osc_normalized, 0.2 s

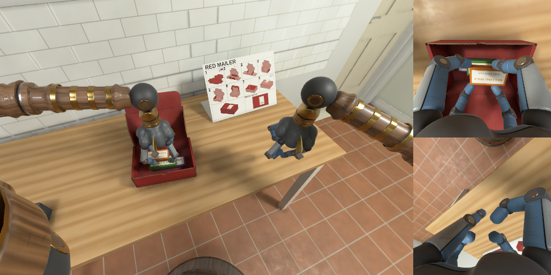R 574 -202 155, 3 1 -100, 78 62 3, 15, tips 0 0 179, 34 0 132, 0 34 132, -34 0 132. L 525 272 109, -1 0 -100, -92 39 1, 67, tips 0 44 178, 47 1 178, -2 -42 178, -48 -1 178. Base. Camera 114 14 733, 64 11 -76, 17 -99 0

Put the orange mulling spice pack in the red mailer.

[0.001, -0.005, -0.002, 0.000, 0.000, 0.000, 0.85, 0.000, 0.000, 0.000, 0.000, 0.000, 0.000, 0.000, 0.000, 0.000, 0.000, 0.000, 0.000, 0.029, -0.022, 0.000, 0.000, 0.002, -0.006, 0.49, 0.000, 0.000, 0.000, 0.000, -0.007, 0.000, 0.000, 0.000, 0.000, 0.000, 0.000, 0.000, 0.002, -0.001, 0.001]
